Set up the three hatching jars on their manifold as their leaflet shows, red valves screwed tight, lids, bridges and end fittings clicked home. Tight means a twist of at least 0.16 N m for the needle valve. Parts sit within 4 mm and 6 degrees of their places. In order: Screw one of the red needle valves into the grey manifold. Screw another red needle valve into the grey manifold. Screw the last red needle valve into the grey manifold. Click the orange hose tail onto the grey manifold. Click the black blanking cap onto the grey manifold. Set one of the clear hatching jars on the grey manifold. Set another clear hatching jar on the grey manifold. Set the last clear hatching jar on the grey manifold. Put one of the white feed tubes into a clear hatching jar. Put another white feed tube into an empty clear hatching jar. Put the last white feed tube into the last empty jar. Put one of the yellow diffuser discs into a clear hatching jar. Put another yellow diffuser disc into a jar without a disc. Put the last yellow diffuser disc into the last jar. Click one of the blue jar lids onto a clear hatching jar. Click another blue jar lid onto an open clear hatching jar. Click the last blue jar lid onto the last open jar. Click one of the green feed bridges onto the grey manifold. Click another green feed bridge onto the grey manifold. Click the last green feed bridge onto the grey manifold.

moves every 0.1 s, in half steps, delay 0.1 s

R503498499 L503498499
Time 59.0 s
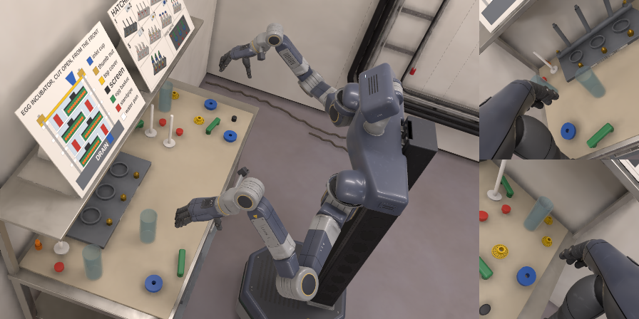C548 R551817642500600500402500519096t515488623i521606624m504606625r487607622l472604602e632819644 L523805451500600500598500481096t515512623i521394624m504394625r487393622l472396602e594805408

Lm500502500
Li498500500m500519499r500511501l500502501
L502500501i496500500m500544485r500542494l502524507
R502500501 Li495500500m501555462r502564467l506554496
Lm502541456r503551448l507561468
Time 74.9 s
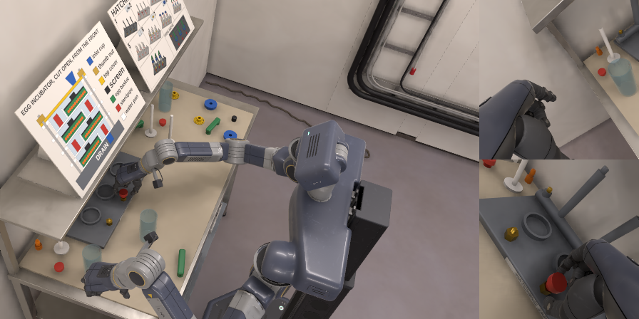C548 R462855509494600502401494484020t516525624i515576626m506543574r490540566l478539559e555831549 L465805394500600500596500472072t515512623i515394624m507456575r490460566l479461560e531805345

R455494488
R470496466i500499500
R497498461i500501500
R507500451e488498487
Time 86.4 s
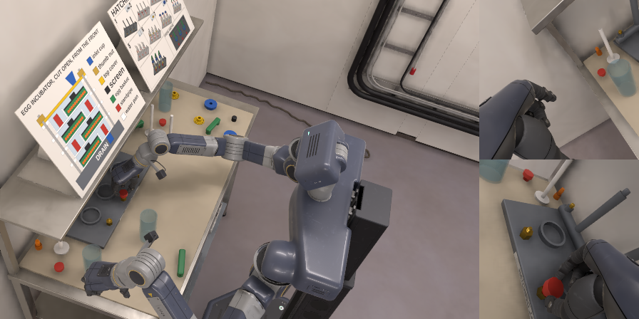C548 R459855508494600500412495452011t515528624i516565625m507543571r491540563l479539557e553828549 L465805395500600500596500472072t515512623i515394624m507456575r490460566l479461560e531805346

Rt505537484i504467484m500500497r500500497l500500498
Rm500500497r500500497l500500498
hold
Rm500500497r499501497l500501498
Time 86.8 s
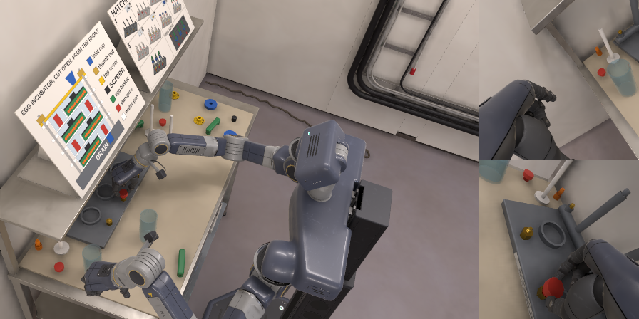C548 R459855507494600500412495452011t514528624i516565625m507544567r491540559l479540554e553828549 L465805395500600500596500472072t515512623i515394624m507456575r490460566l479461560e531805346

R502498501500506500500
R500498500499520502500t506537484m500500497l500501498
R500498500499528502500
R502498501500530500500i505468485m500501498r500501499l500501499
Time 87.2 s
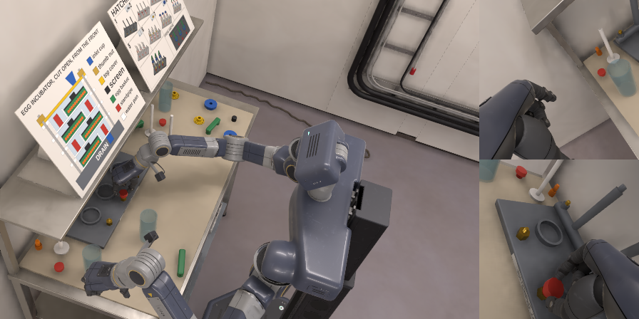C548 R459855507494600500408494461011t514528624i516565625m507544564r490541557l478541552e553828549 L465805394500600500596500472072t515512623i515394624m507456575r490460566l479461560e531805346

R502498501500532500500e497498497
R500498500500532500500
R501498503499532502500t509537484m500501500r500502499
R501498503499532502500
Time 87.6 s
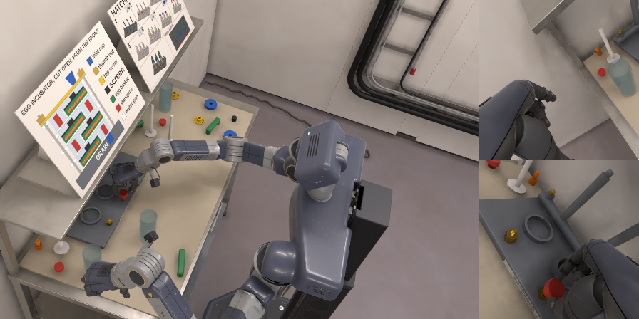C548 R459855507494600502402495482012t511528624i515565625m507545563r490542556l478542551e553829548 L465805394500600500596500472072t515512623i515394624m507456575r490460566l479461560e531805346

R501498503500532500500
R501498503500532500500
R501498503500532500500t513537484
R501498504500532500500
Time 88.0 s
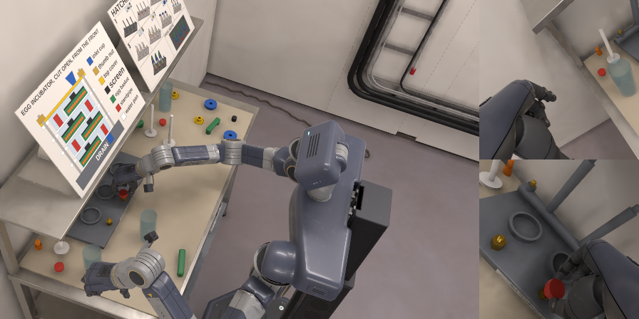C548 R459855507495600502400495505012t509528624i516565625m507545563r490543556l478542551e552829546 L465805394500600500596500472072t515512623i515394624m507456575r490460566l479461560e531805346

R501498504500526500500
Re492492497
Rt515538484i505469486
Rt516538483
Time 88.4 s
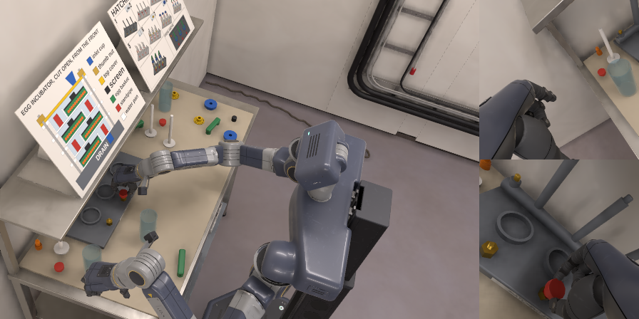C548 R459855507495600503402495519012t509528624i516564625m507545563r490543556l478542551e550829544 L465805394500600500596500472072t515512623i515394624m507456575r490460566l479461560e531805346

hold
Rt509520494i501483494
R503496503t499500500i499500500
Rt500499500i500501500
Rt500498500i500503500
R503498503500492500500t500497500i500503500
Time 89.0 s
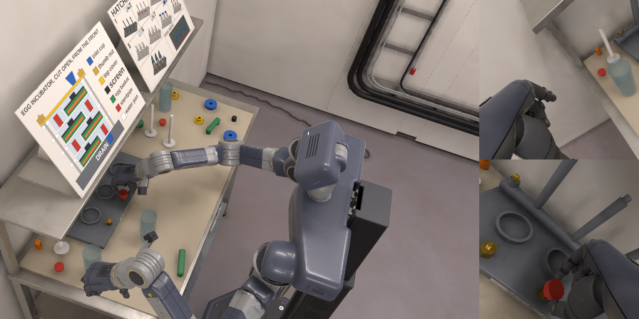C548 R459855507495600503402495519015t508525624i516566625m507545563r490543556l478542551e550829544 L465805394500600500596500472072t515512623i515394624m507456575r490460566l479461560e531805346

R504500501500478500500t502494500i500505500m500499503r500499502l500499501
R502500501500466500500t504496500i499504500m500499506r500497503l500500503
R502500501499462502500t505499500i499501500r500498506l500499503
R504500501499464502500t504501500i499500500m500500506r500499504l501498506
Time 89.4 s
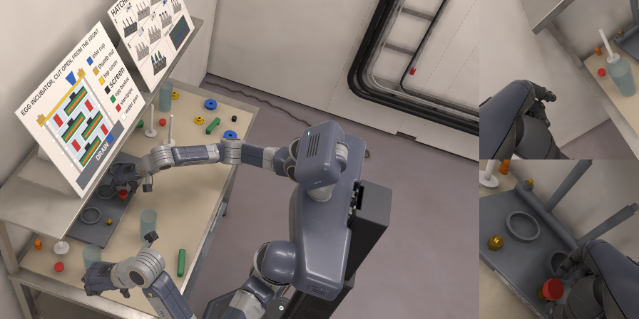C548 R459855507495600503400495501022t511521624i516571625m507544567r490541558l478541553e551829546 L465805394500600500596500472072t515512623i515394624m507456575r490460566l479461560e531805346

R504498501500464500500t503502500m500500505
R502498501500464500500m500499505r500500502l500500503
R502498501500462500500m500500502r500500502l500500502e502490511
R503500503500462500500m500500502r500500502
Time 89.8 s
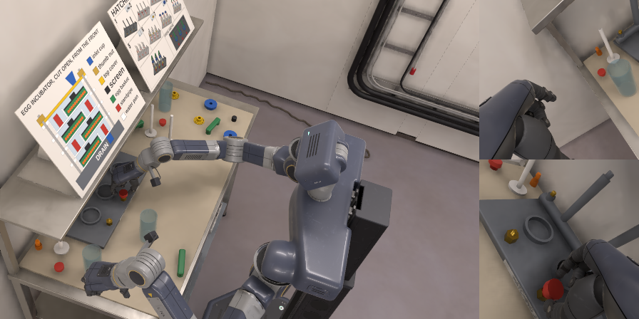C548 R459855507494600501404495474020t515522624i515571625m507543573r490541562l478540558e553829548 L465805394500600500596500472072t515512623i515394624m507456575r490460566l479461560e531805346

R503498503499464502500r500500502
R502498501499472502500r500500502
Rr500500502
R503498499500496500500
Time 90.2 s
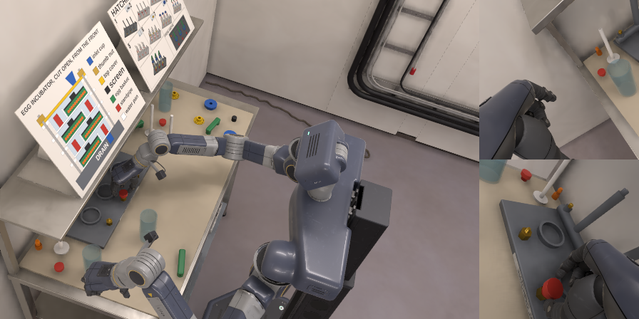C548 R459855507493600500412494453019t515523624i515571625m507544574r490540565l478539559e553827550 L465805394500600500596500472072t515512623i515394624m507456575r490460566l479461560e531805346

hold
R504498501
Rt500505500i500496500
hold
Rt500505500i500496500
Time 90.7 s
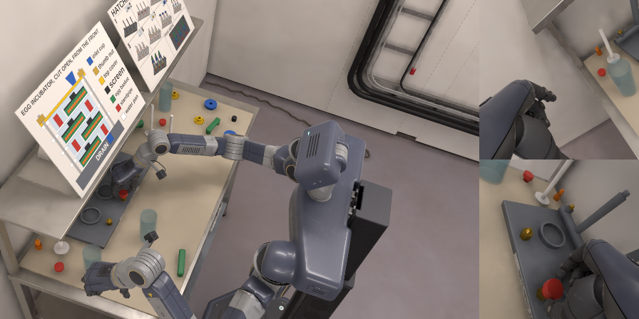C548 R459855507493600500413494452018t515523624i515570625m507544574r490540566l478540559e553827550 L465805394500600500596500472072t515512623i515394624m507456575r490460566l479461560e531805346

Rt500499500i500496500
Ri500496500
Rt501514497i501488497m500500499r500500499
Rt503529491i504477491m500500497r500500497l501500498
Rt504538484i506468485
Rm500500497r500500497l501500497
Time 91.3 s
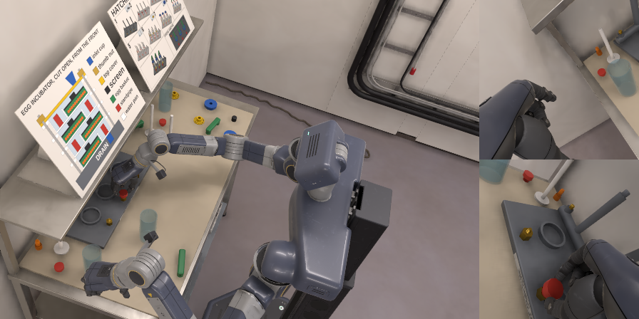C548 R459855507493600500412494452013t515526624i515565625m507544573r490540565l479539559e553827550 L465805394500600500596500472072t515512623i515394624m507456575r490460566l479461560e531805346

Rt504537485i505467485m500500497r500500497
Rm500500497l500500498
Rm500500497r500500497l500500498
hold
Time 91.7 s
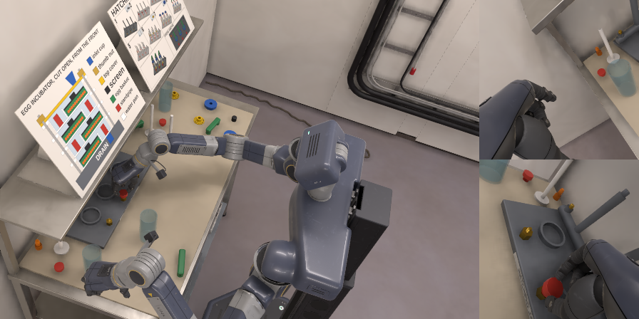C548 R459855508493600500412494452012t515528624i516565625m507544569r490540561l479540556e553827550 L465805395500600500596500472072t515512623i515394624m507456575r490460566l479461560e531805346

Rt504536484i505467484m500500497r500501497l500501498
R503500499500506500500
R503500499500518500500m500500497r500501498l500501498
R502500501500526500500
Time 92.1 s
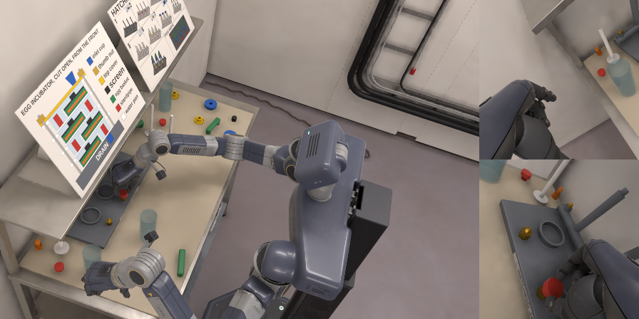C548 R459855507494600500411494455011t514528624i515565625m507544566r490541558l479541553e553827550 L465805395500600500596500472072t515512623i515394624m507456575r490460566l479461560e531805346

R502500501500530500500m500501498r499501498l500501498
R502500501500530500500e499500497
R501500503500530500500t510536485m500501499r499501499
R501498504500530500500
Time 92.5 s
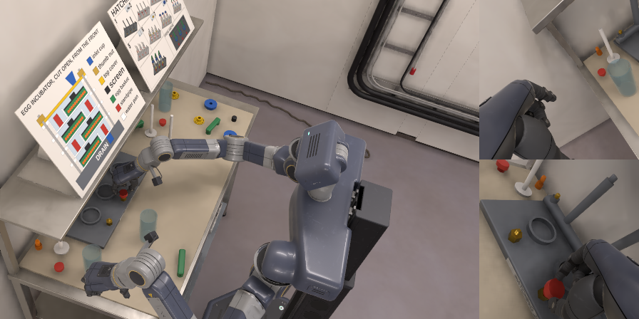C548 R459855507494600501403494475012t509528624i516564625m507545563r490542556l478542551e553828549 L465805394500600500596500472072t515512623i515394624m507456575r490460566l479461560e531805346

R501498504500530500500
R501500504500530500500t514537484i505469485r500501500
R502498505499530502500
R502498505500532500500t517537484
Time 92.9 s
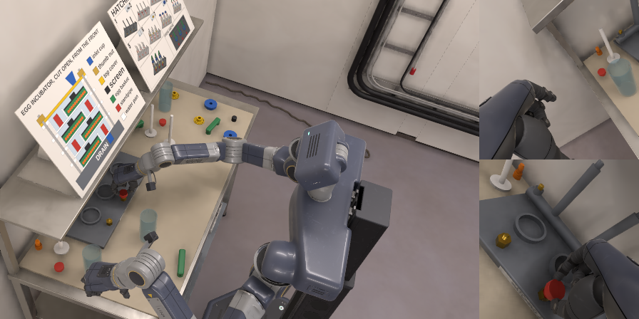C548 R459855507494600502400494497011t506528623i517563625m507545563r490543556l478542551e552829547 L465805394500600500596500472072t515512623i515394624m507456575r490460566l479461560e531805346

R502498505500532500500t519536484
R502498505500524500500
R502498505500512500500t520537484
hold
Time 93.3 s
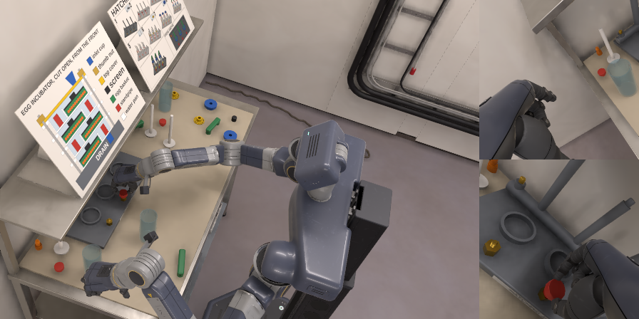C548 R459855507494600503401494515010t505529623i518563624m507545563r490543556l478542551e551829545 L465805394500600500596500472072t515512623i515394624m507456575r490460566l479461560e531805346

Rt522537484
hold
Rt513520495i501484495
Rt499500500i500499500
Rt500499500i500501500
Rt500498500i499503500
Rt501497500i500503500
